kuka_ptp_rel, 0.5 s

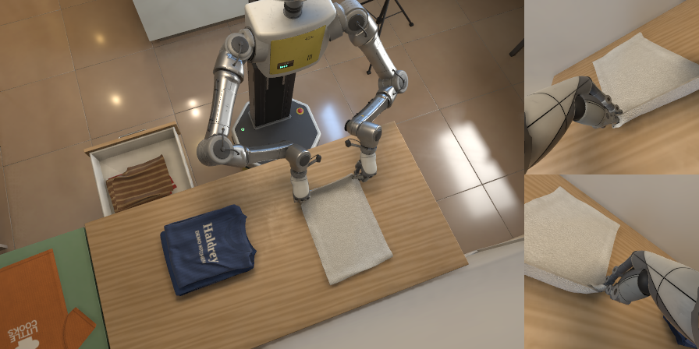R joints 74 47 -105 118 31 -73 119, 589 -129 869, -6 0 -100, 98 -21 -6, 0, tips 20 55 131, 28 61 137, 6 48 131, -11 51 132. L joints 27 35 -45 117 20 -81 64, 589 132 872, -5 -17 -98, -100 0 6, 0, tips 18 -48 135, 31 -55 136, 6 -55 136, -11 -51 132. Torso joints 773. Base. Camera 967 -447 2459, -31 11 -94, 34 94 0

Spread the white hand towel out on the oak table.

R: PTP_REL {A1 3.60, A2 -2.52, A3 2.77, A4 -9.94, A5 23.00, A6 6.70, A7 -15.31}
L: PTP_REL {A1 7.43, A2 -2.10, A3 2.65, A4 -10.04, A5 17.32, A6 -6.62, A7 -3.49}
